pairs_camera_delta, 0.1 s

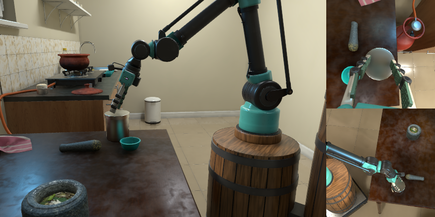R -196 -8 1033, -42 87 25, 10 -23 97, 60. Camera 385, 0 -97 -24

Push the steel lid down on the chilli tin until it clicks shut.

position x=+0 y=+4 z=+1
